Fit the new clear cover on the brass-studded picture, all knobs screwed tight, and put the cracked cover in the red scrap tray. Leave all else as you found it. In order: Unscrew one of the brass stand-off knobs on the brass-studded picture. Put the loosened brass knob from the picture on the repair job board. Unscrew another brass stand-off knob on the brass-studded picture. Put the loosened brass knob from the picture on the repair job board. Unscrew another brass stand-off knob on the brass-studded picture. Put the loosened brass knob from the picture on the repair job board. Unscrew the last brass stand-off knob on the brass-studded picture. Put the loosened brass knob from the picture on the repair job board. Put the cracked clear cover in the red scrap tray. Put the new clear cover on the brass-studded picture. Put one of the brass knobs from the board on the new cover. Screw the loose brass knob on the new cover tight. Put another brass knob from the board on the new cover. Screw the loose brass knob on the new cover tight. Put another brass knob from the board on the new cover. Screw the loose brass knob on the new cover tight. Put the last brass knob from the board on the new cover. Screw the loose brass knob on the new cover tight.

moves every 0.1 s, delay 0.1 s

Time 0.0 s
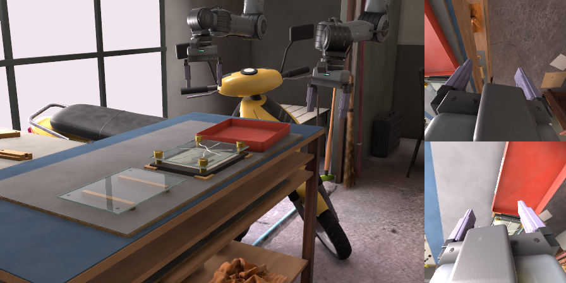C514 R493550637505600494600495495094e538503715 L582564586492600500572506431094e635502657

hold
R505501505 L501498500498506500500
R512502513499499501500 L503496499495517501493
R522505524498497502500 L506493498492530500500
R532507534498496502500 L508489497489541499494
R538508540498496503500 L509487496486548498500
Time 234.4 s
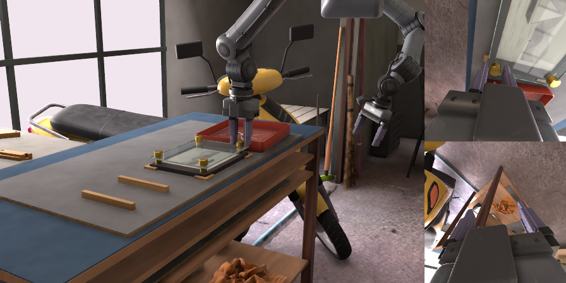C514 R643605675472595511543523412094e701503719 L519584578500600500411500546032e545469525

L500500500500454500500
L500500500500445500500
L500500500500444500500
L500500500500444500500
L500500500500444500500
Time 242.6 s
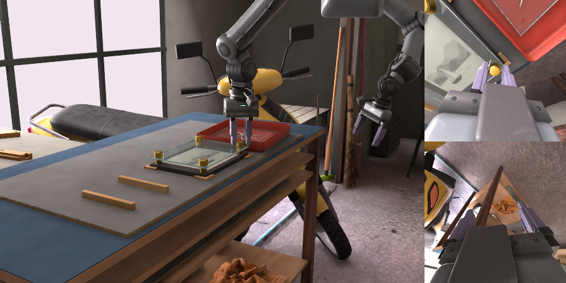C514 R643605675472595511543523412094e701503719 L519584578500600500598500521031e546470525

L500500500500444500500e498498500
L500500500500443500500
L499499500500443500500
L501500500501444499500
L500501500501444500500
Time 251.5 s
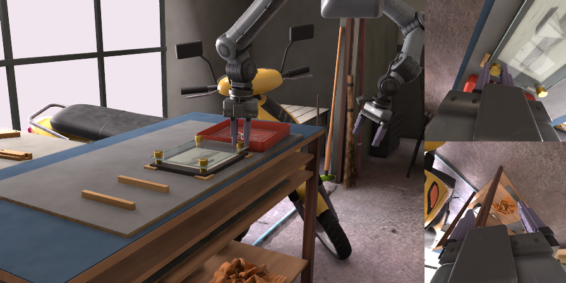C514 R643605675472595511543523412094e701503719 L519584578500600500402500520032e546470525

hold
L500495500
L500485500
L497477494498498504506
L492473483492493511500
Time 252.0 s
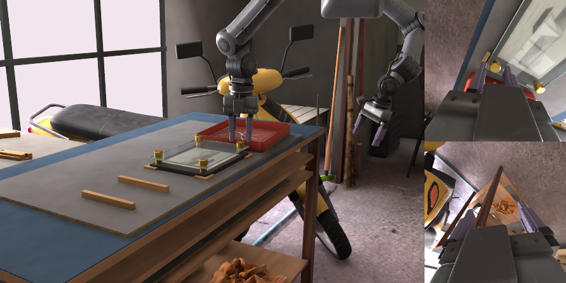C514 R643605675472595511543523412094e701503719 L519580578499600499402499520038e546467524

L488473474488489517512
L486475470487487521500
L485477467487487524519
L484476467488487525500e507484497
L487479471490489522503
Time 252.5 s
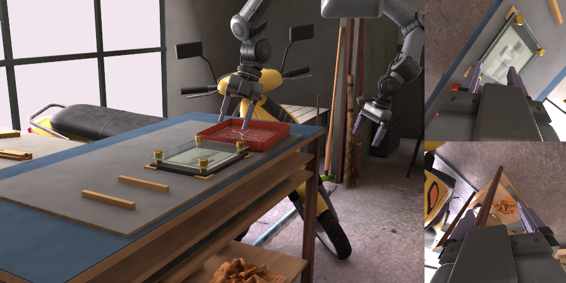C514 R643605675472595511543523412094e701503719 L512565562465590474406465503057e548453522

L489483479492492518500
L494490487495495511500
L498496494498498505500
hold
hold
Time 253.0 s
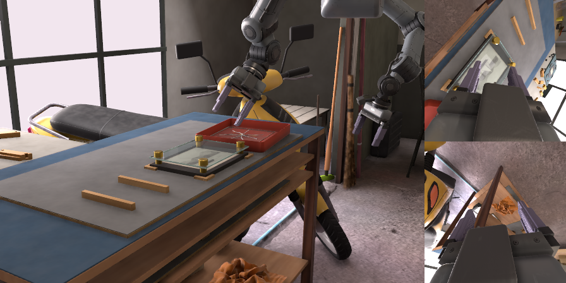C514 R643605675472595511543523412094e701503719 L508559554449577462417444497060e550449522

hold
hold
hold
hold
hold
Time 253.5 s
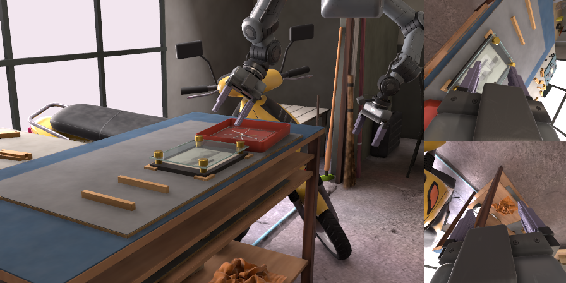C514 R643605675472595511543523412094e701503719 L508559554449577462417444497060e550449522

hold
hold
hold
hold
hold
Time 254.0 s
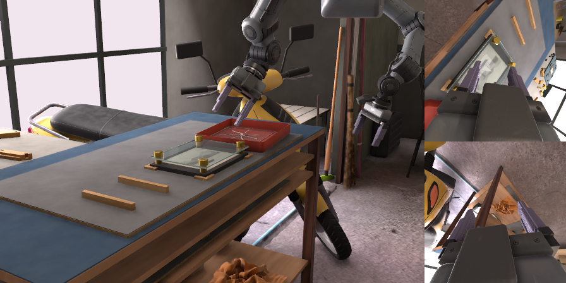C514 R643605675472595511543523412094e701503719 L508559554449577462417444497060e550449522

done
